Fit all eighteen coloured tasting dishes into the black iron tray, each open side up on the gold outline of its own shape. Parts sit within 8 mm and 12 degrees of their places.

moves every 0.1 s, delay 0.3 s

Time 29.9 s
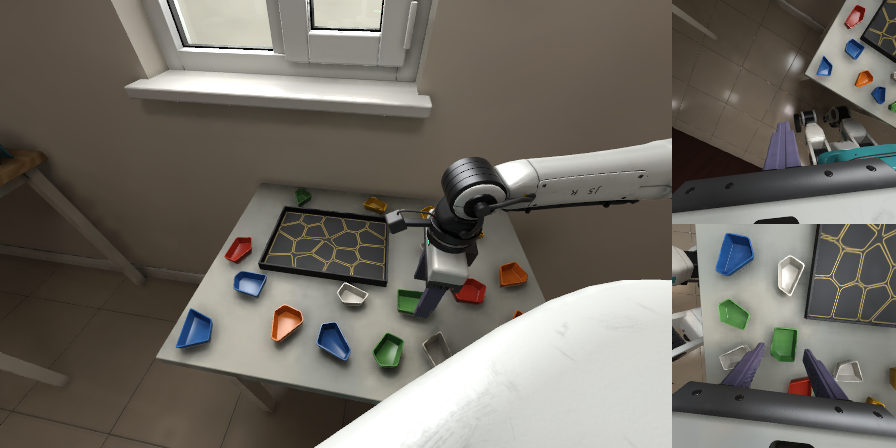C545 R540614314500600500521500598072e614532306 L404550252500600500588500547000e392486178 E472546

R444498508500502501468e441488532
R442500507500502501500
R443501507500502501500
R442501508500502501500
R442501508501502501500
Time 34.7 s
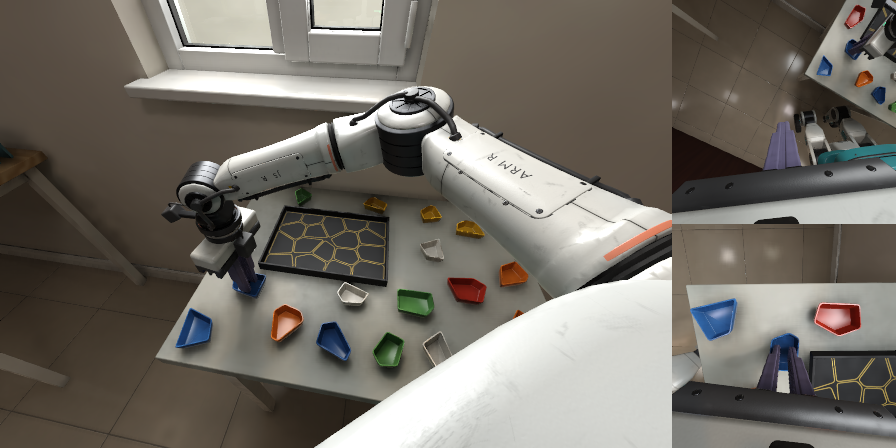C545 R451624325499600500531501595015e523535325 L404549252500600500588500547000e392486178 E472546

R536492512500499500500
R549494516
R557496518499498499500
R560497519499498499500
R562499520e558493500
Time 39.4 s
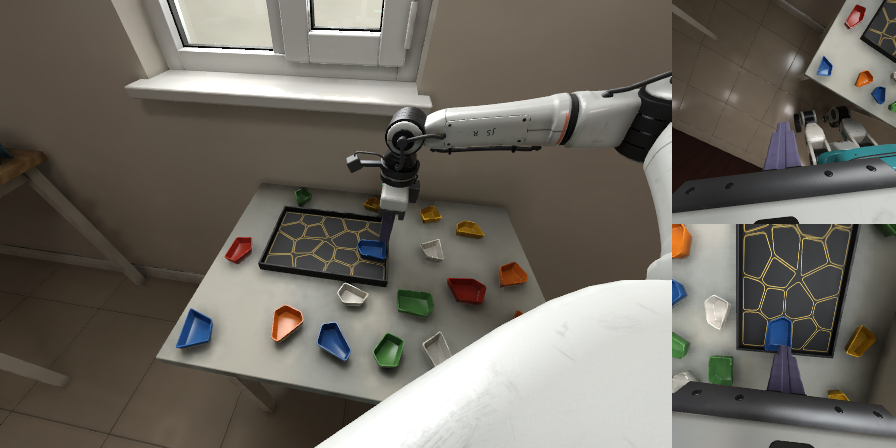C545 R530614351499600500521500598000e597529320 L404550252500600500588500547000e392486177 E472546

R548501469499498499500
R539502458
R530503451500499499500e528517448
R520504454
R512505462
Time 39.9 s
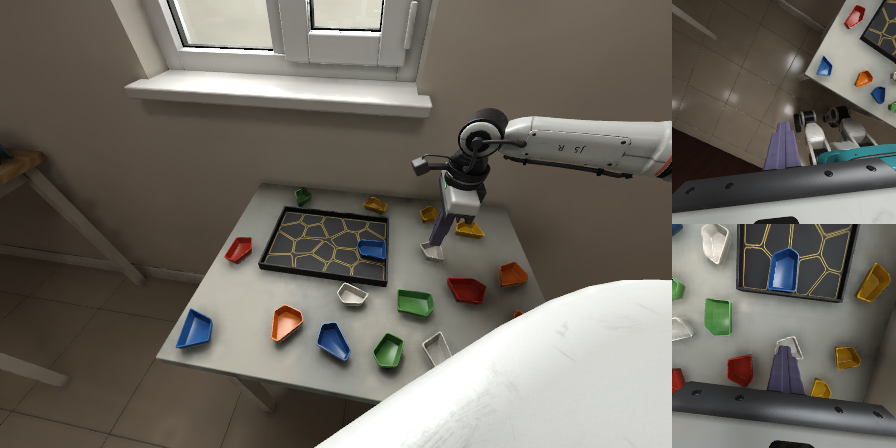C545 R559613345499600500518501598000e619534300 L404550252500600500588500547000e392486178 E472546

R507505474
R503504485499499500500
R501503493
R500502497
hold
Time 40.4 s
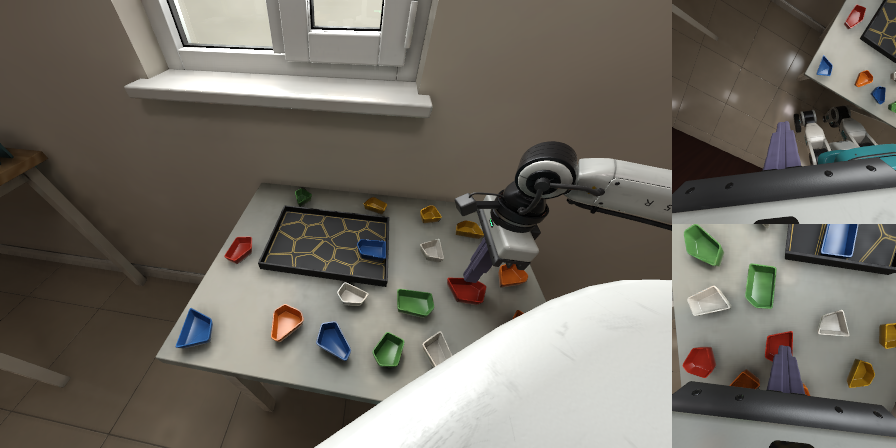C545 R570615323500600500517500599000e629540277 L404549252500600500588500547000e392486178 E472546

R500500500
hold
hold
R500506501500501500500
R500513501500502500500
R501515501
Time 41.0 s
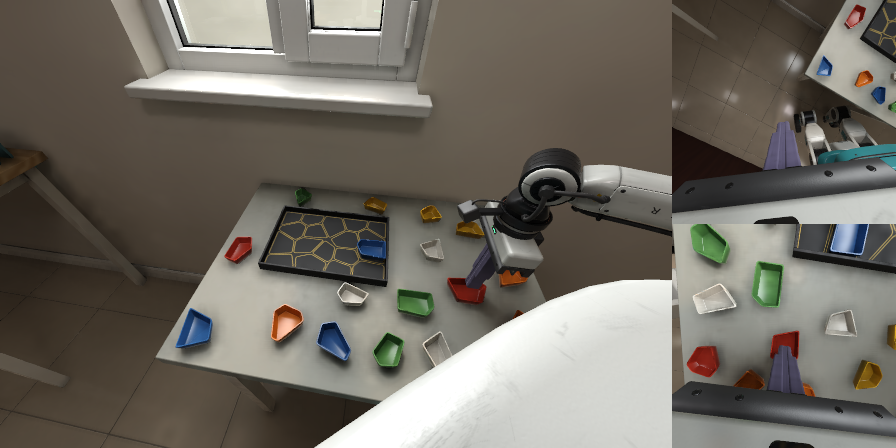C545 R570616321500600499516501599000e630541276 L404550252500600500588500547000e392486178 E472546

R501514500
R500511500501500500500
R499508500
R500504500
hold
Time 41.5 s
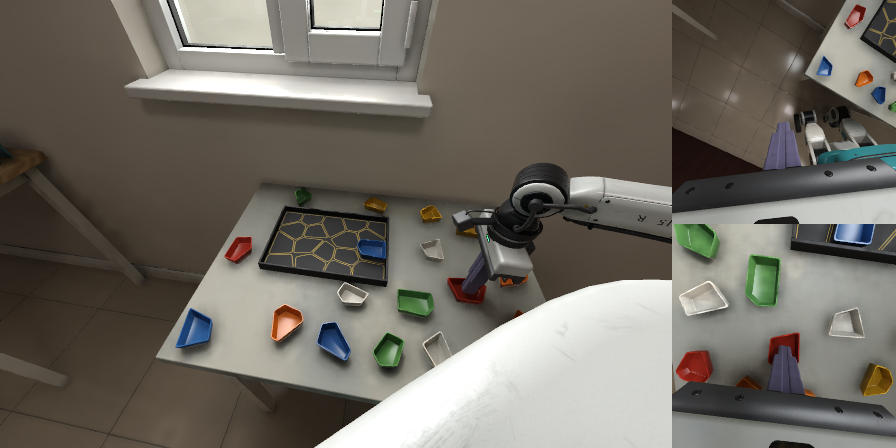C545 R571622322500600499518501598000e629540277 L404549252500600500588500547000e392486178 E472546

hold
hold
R500500500500500500522
hold
hold
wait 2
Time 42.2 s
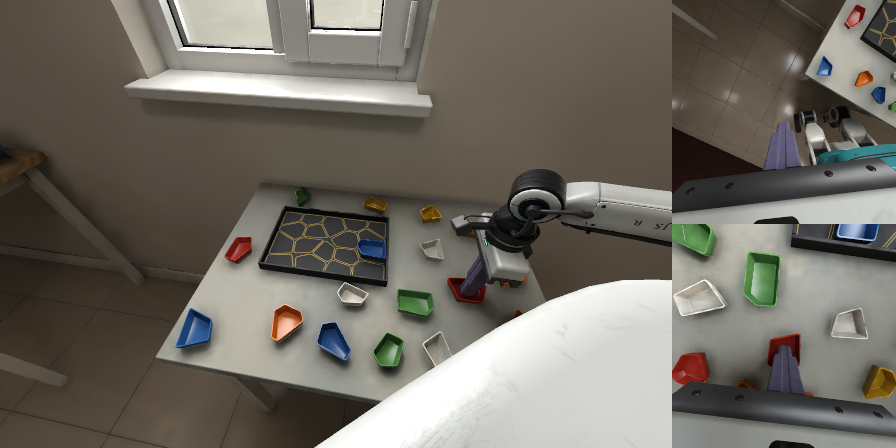C545 R571624322500600500518500598000e629540278 L404550252500600500588500547000e392486178 E472546

hold
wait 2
R499486500e501504496
R499474502e501506495
R498478511500495500500
R497488523500489500500
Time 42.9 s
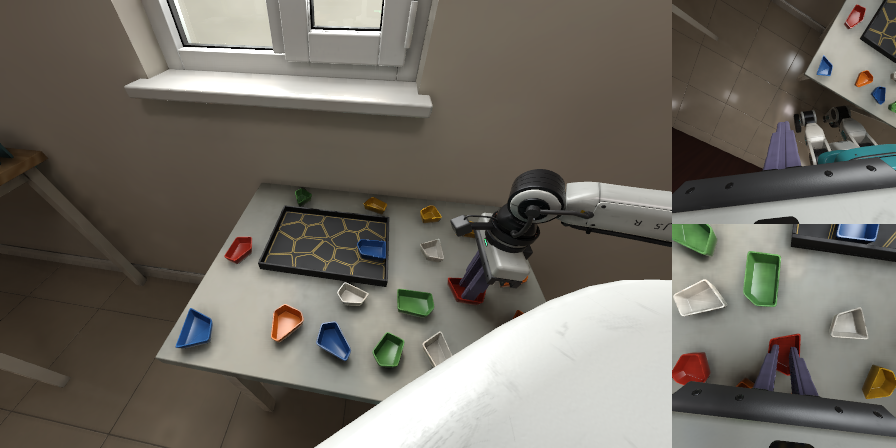C545 R571623321500600500518500598020e629540278 L404550252500600500588500547000e392486178 E472546

R493494538499482500500
R488495550500476500500
R482496557500470500500
R476496559500465500500
R467497557501462500500
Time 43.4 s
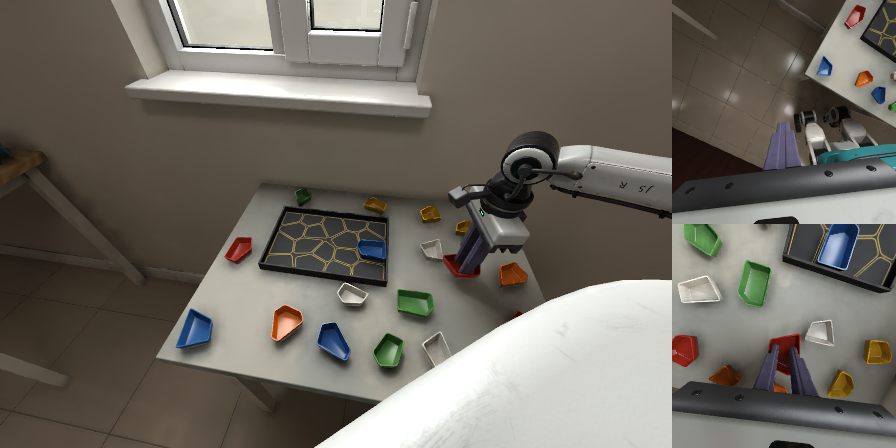C545 R568615335500600499497501600020e627539285 L404550252500600500588500547000e392486178 E472546

R460498551501460500500
R452499543501459500500e451488542
R445500535502459500500e446490538
R440500526502460500500
R437500516501461500500
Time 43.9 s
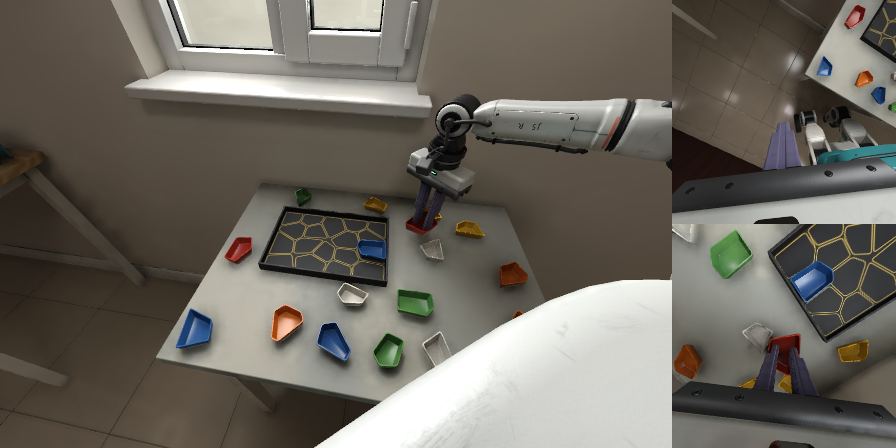C545 R550613365500600499433501574020e607531313 L404550252500600500588500547000e392486177 E472546

R435501508501463500500
R436501502501466501500
R445501498500472501500
R456502496500479500500
R470502496501486500500
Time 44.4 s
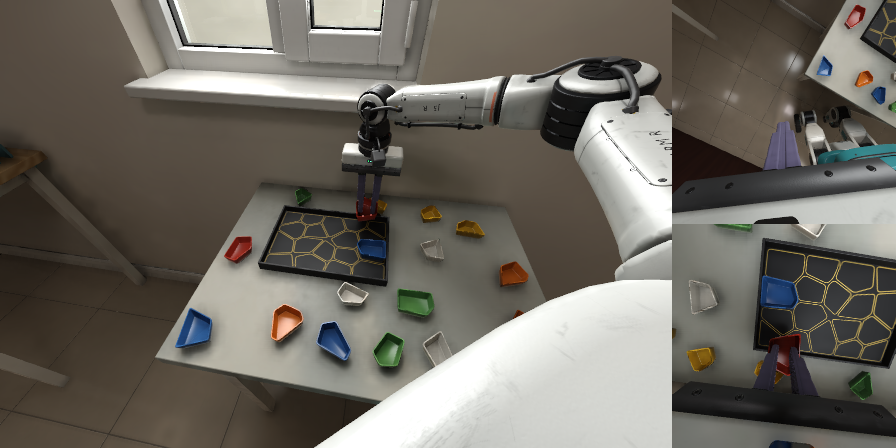C545 R516613375501600500400501509020e576528329 L404549252500600500588500547000e392486178 E472546

R483502497501492501500
R493501499
hold
hold
hold
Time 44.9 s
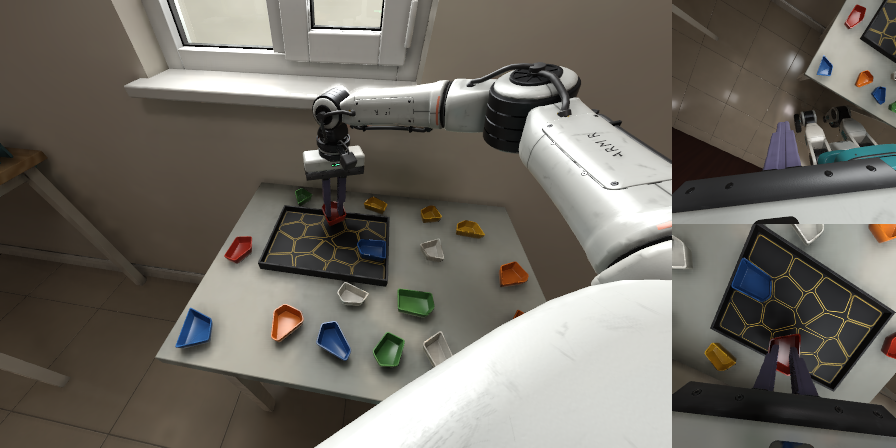C545 R498614373500600500402500479020e559531332 L404549252500600500588500547000e392486178 E472546

R501507500500499500500
R501514500500497500500
R500517499
R500515499
R500511500
R500508500
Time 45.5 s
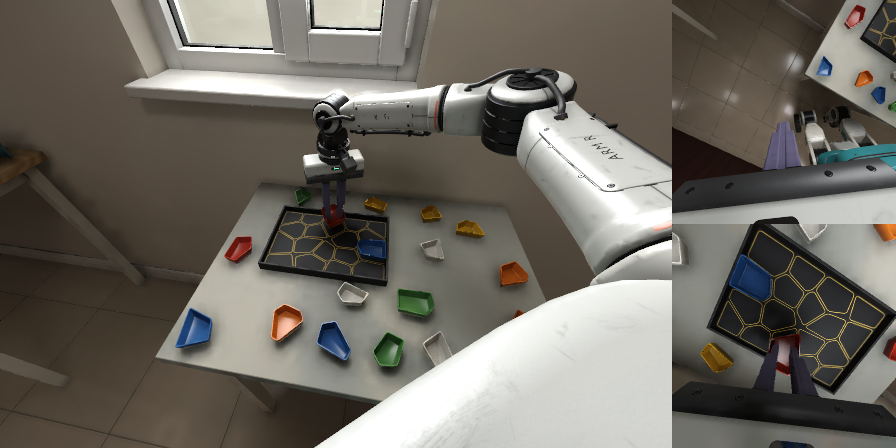C545 R498617373500600500403500477020e558532332 L404549252500600500588500547000e392486178 E472546

R500504500
hold
hold
R500501500500500500490
R500501500500500500490
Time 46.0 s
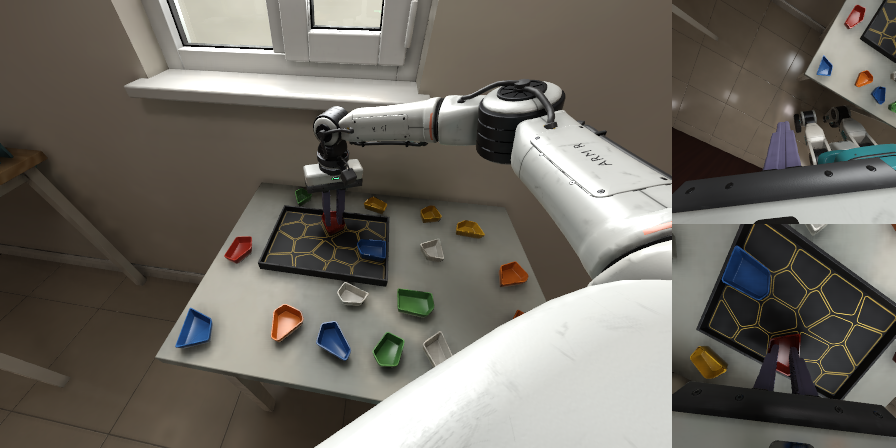C545 R497622373500600500403500477020e558535332 L404549252500600500588500547000e392486178 E472546

R500501500500500500490
R500501500500500500490
hold
hold
hold
hold
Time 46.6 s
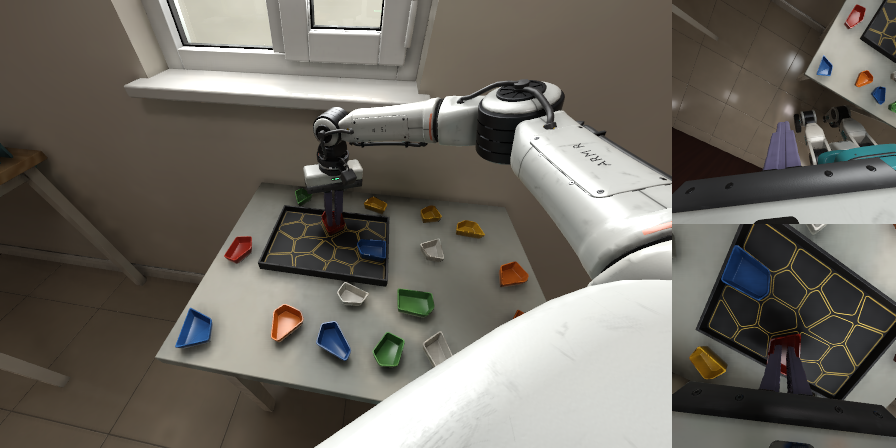C545 R497623372500600500403500477010e558535332 L404549252500600500588500547000e392486178 E472546

hold
hold
R500487500e500490500
R502476500
R509478496500501500500
R519487492500503500500
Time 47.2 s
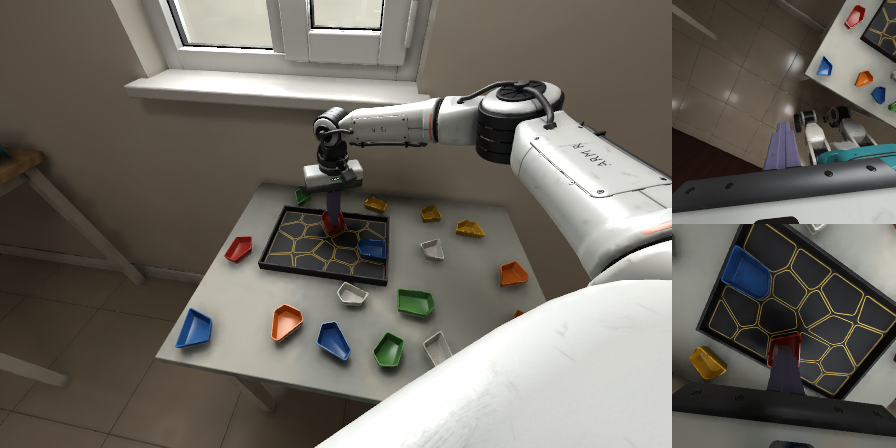C545 R497622372500600500403500477000e558535332 L404549252500600500588500547000e392486178 E472546

R532492488500505500500
R542494484500507500500
R549496481499508500500
R553499479499508500500
R554500479499508500500
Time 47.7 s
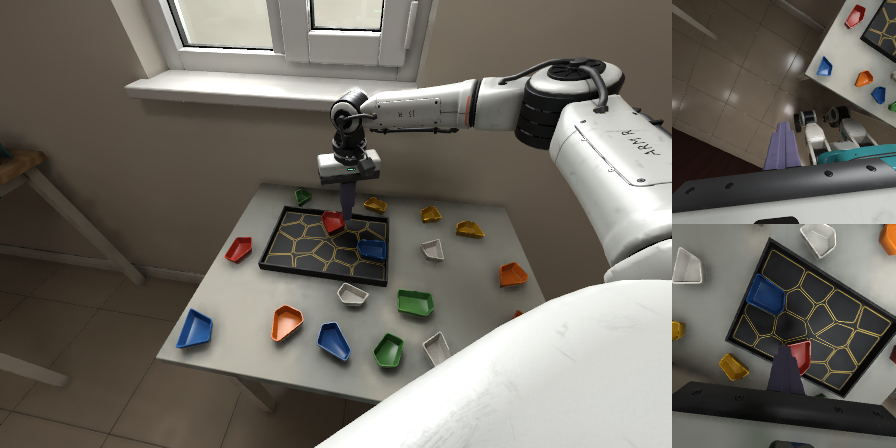C545 R508614368500600501402500482000e568529331 L404550252500600500588500547000e392486178 E472546

R553501478499508499500
R553502479499508499500
R553504479499508499500
R546505482500508500500
R536504486500506500500
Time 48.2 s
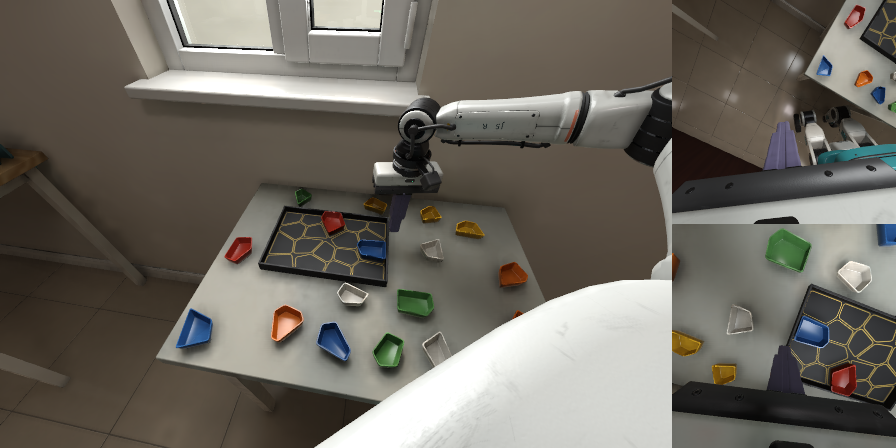C545 R538613357500600501400500498000e597529320 L404550252500600500588500547000e392486178 E472546

R523504491499503499500
R513504495499502499500
R507503497
hold
hold
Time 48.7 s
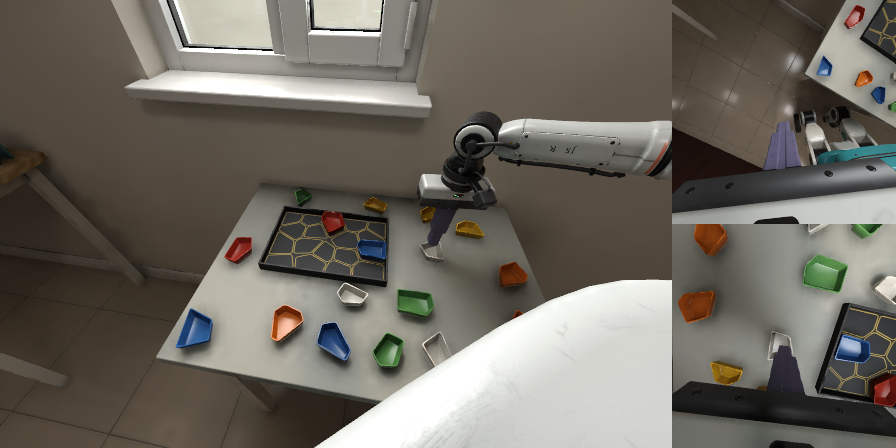C545 R557615349500600500400500509000e615533304 L404550252500600500588500547000e392486178 E472546

hold
R501507500500501500500
R501514500
R501516500500501500500
R500514500
R500511500
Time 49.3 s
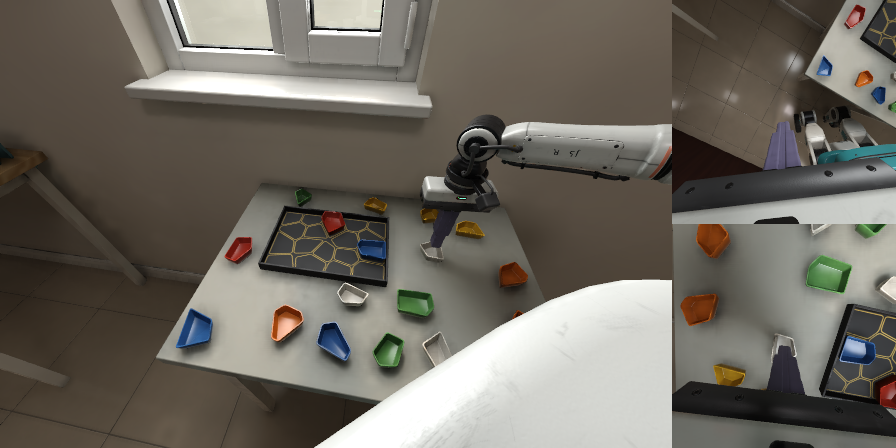C545 R559617349500600500401500510000e616534303 L404550252500600500588500547000e392486178 E472546

R500507500
R500504500
hold
hold
hold
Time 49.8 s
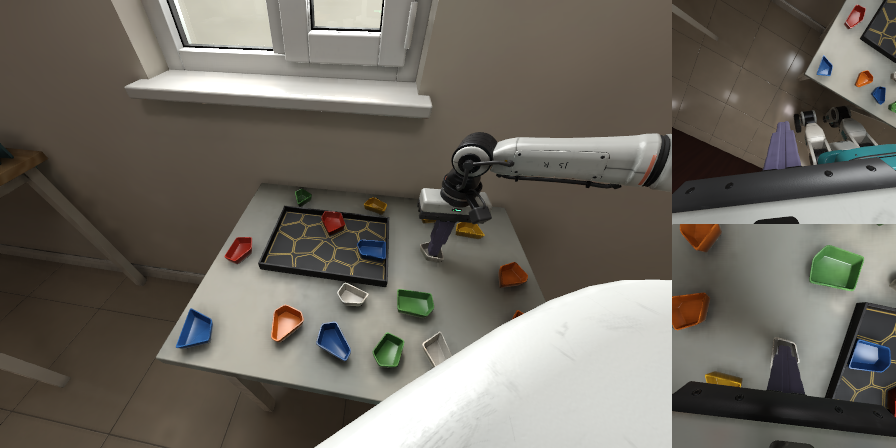C545 R559624349500600500401500511000e615535304 L404550252500600500588500547000e392486178 E472546

R500499500500500500510
hold
R500500500
hold
hold
hold
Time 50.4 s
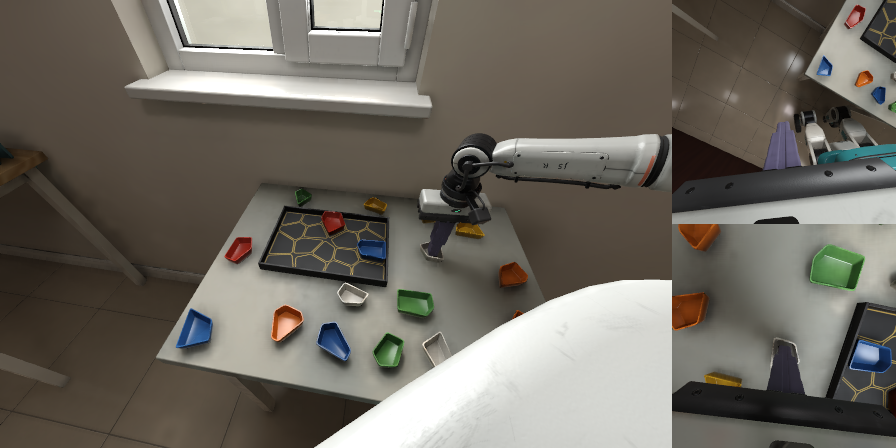C545 R559624349500600500401500511000e615535304 L404550252500600500588500547000e392486178 E472546

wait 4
R500487500
R498475500500501500500
R490478502500506500500
R480487505500511500500
R468492509500519500500e478490523
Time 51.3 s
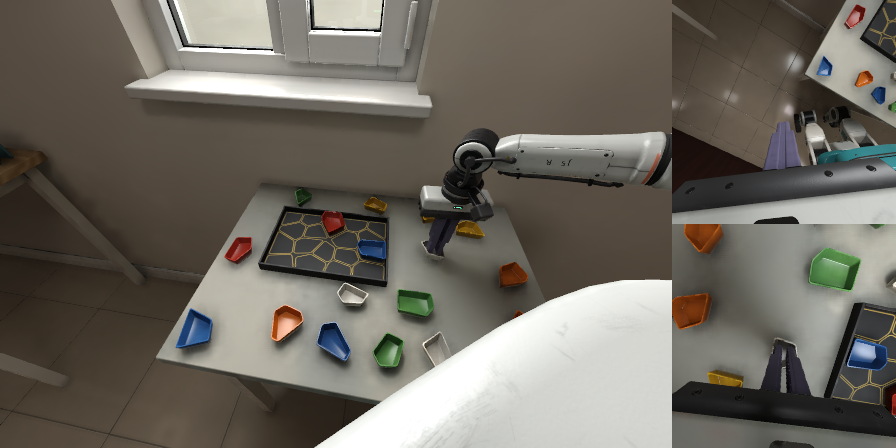C545 R559620349500600500401500511008e616534303 L404550252500600500588500547000e392486177 E472546

R458494511500526500500e469487530
R450495513500530500500
R447497513500532500500
R446498513500532501500
R445499514501533501500
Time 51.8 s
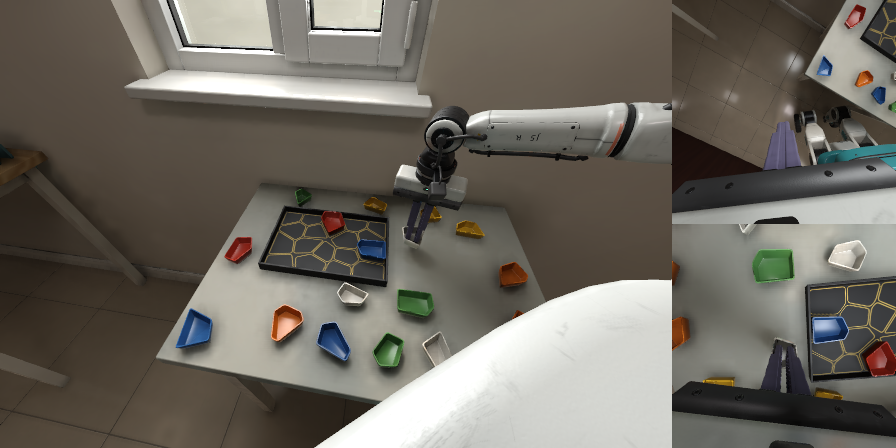C545 R543614353500600500410500544008e607530313 L404550252500600500588500547000e392486178 E472546

R445499514501533500500
R445500514500533500500e448496517
R446501514500533501500
R448501514501532501500
R454502511501528501500
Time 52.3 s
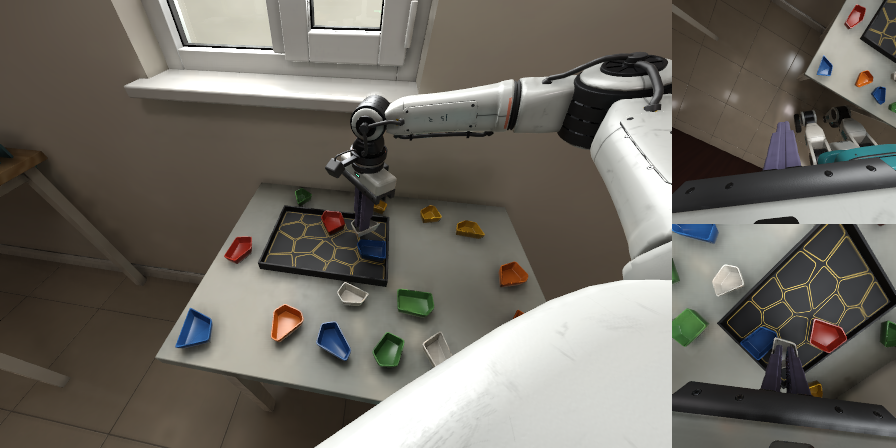C545 R512613360501600499453501588008e580527328 L404549252500600500588500547000e392486178 E472546

R463502509501522501500
R476502507501515500500
R486501505501509500500
R494501502
hold
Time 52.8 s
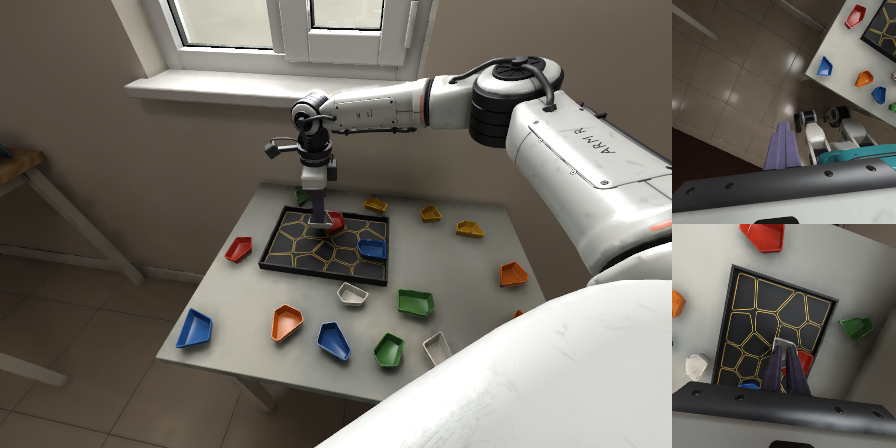C545 R487614366500600499503501600008e553529332 L404549252500600500588500547000e392486178 E472546

hold
hold
hold
R500507501500498500500
R500514501500497500500
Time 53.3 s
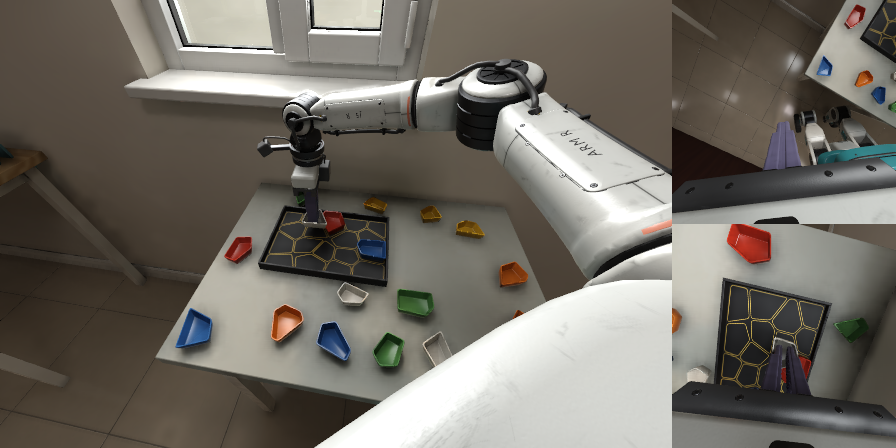C545 R485614367500600500508500600008e549529332 L404549252500600500588500547000e392486178 E472546

R500517501500497500500
R500515501
R500512500
R500508500
hold
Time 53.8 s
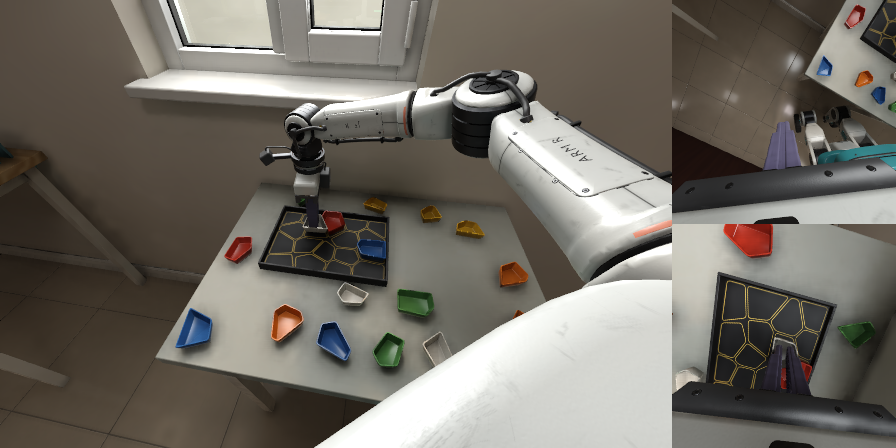C545 R485619367500600500505500600008e548532332 L404549252500600500588500547000e392486178 E472546

hold
R500502500500500500495
hold
hold
hold
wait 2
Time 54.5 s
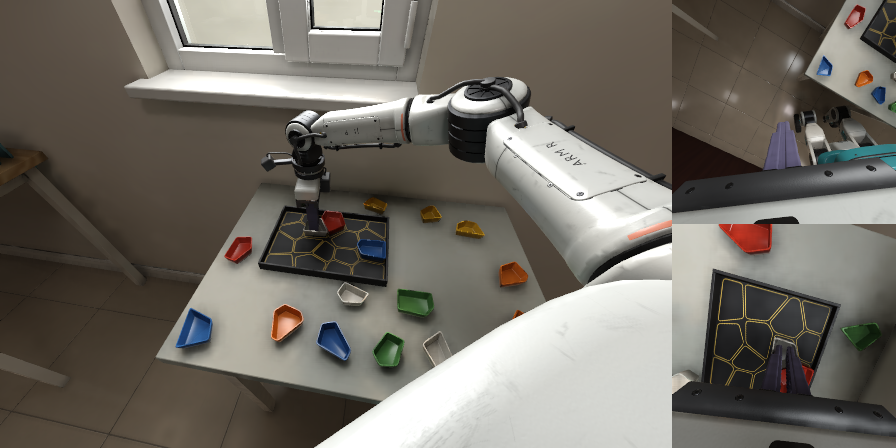C545 R485622367500600500505500600008e547534332 L404549252500600500588500547000e392486178 E472546

hold
hold
R500487500
R501476498
R505477490500502500500
R509485481500505500500
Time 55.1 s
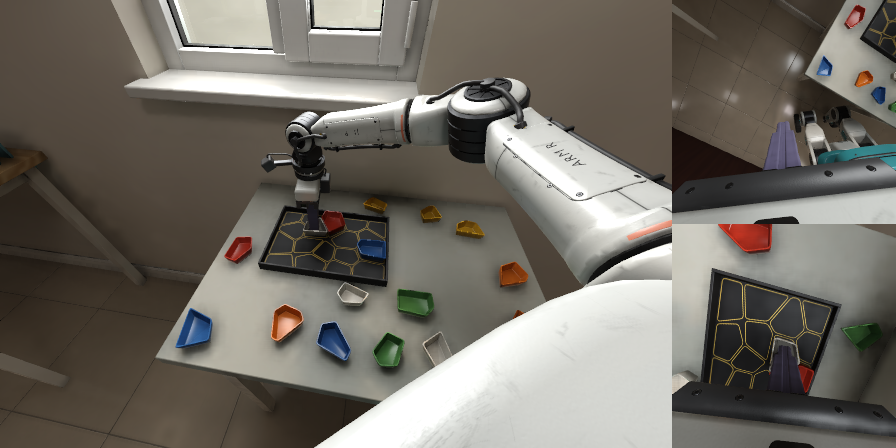C545 R485622367500600500505500600000e547534332 L404549252500600500588500547000e392486178 E472546

R514491470500509500500
R518495459499512500500e529486498
R521498452499513500500
R522500448499514500500
R523501447499515500500
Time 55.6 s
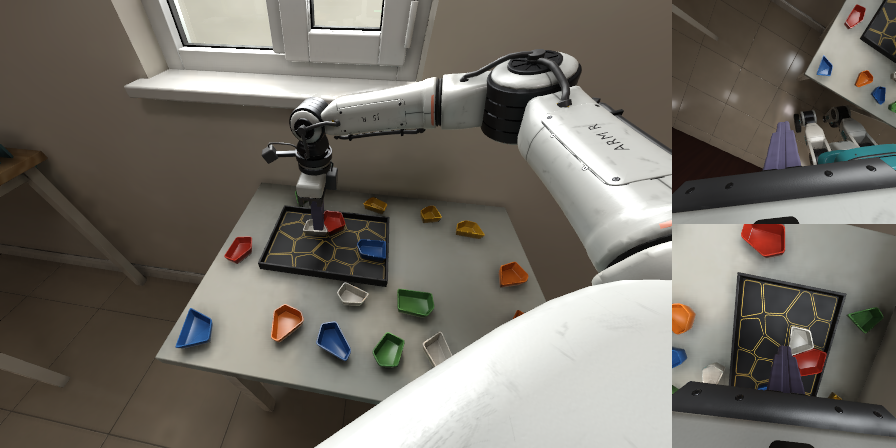C545 R490613357500600501515499599000e556527332 L404549252500600500588500547000e392486178 E472546

R523502448499515499500
R520504455499513499500
R515505464499510500500e512499497
R510506476499506500500e506498498
R506505487499504500500
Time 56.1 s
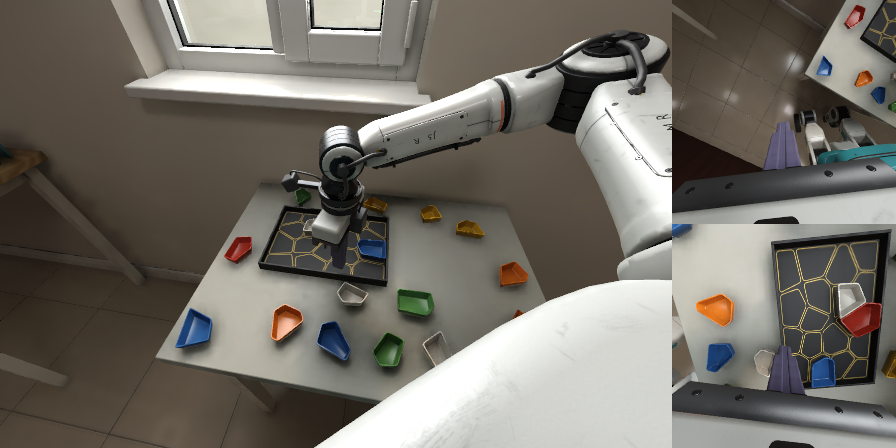C545 R502613329500600501541500591000e573523329 L404549252500600500588500547000e392486178 E472546

R503503494
R501501498
R500501499
hold
hold
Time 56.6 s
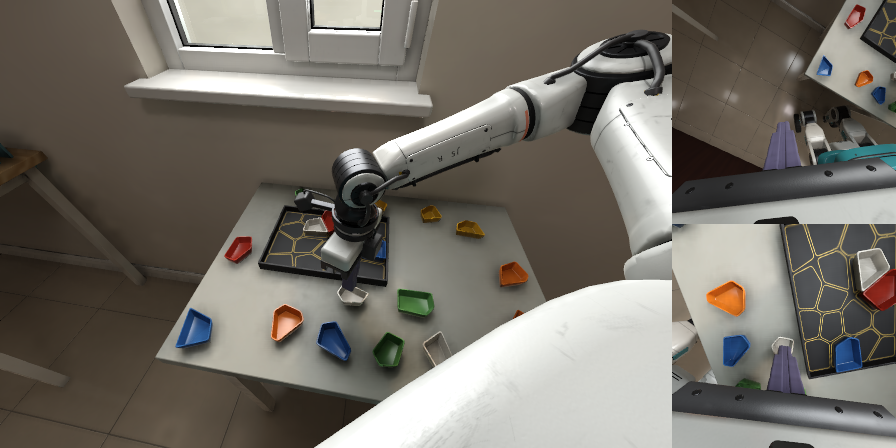C545 R506615319499600500549500587000e577522328 L404549252500600500588500547000e392486178 E472546

R500506500500501500500
R499512499
R499514500500501500500
R499512500500501500500
R500510500
R500507500
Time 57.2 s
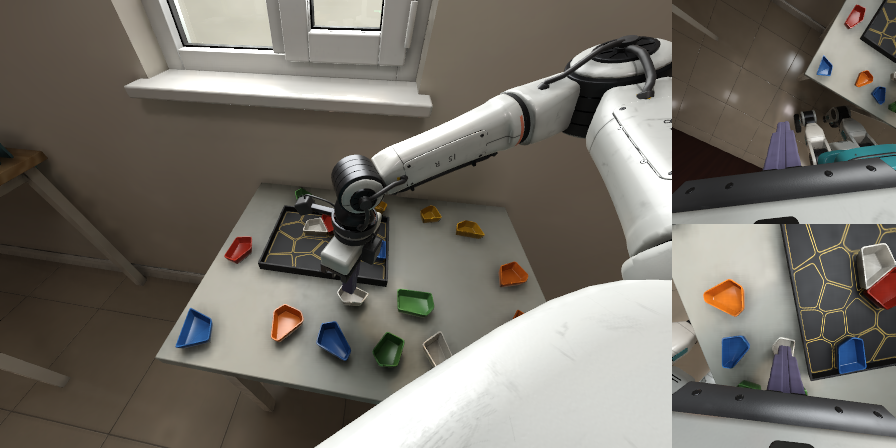C545 R506618319500600500550500587000e576524329 L404549252500600500588500547000e392486178 E472546

hold
hold
R500500500
hold
R500500500500500500509
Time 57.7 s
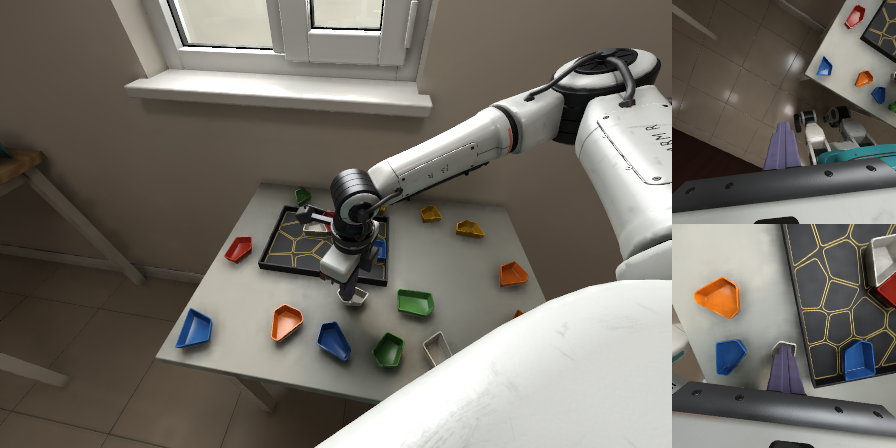C545 R506623319500600500550500586000e575526329 L404549252500600500588500547000e392486178 E472546

hold
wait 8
R500486500
R500474502
R497478509500499500500
R492487518500497500500
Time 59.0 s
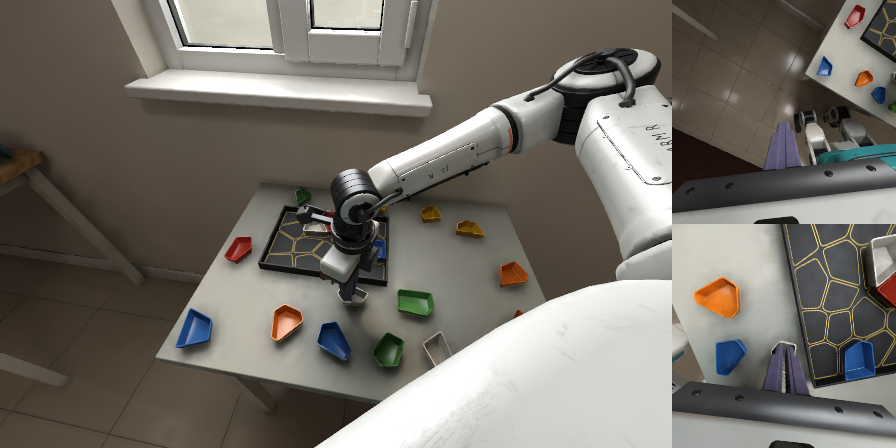C545 R506623319500600500550500586006e575526329 L404549252500600500588500547000e392486178 E472546

R487492531500494499500
R482494541500492499500e483496504
R480496548500492500500e477500505
R478497552501491500500e475503505
R478499552501490500500e471507505
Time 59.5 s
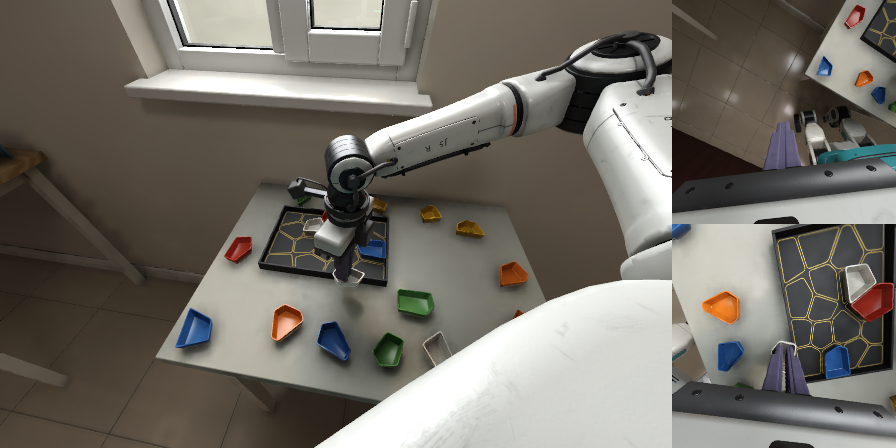C545 R502613327500600500546500589006e574523329 L404549252500600500588500547000e392486178 E472546

R478500552501491501500e469508504
R478500553501491501500
R478500552501491500500
R481502545501492500500
R485503536501493500500
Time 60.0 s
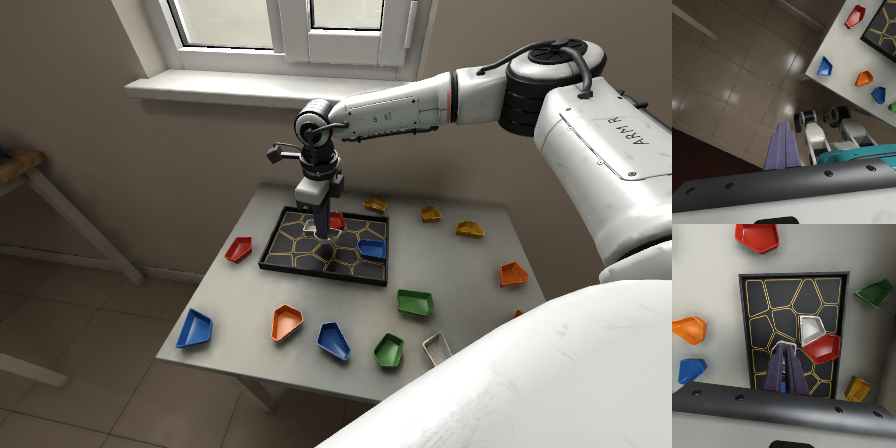C545 R490612355500600499530501595006e559525332 L404550252500600500588500547000e392486178 E472546

R490503525501495500500
R494503515
R498502507502499500500
hold
R500500501
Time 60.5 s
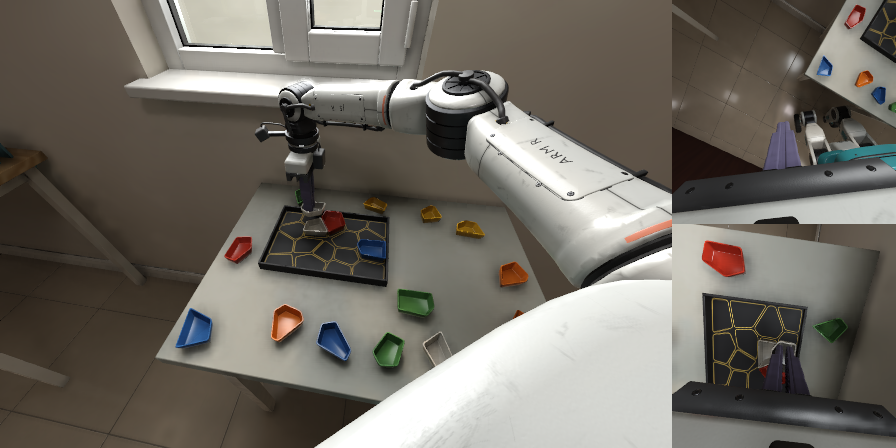C545 R481612377500600498517501599006e538532330 L404549252500600500588500547000e392486178 E472546

hold
hold
hold
R501507500500501500500
R501514499
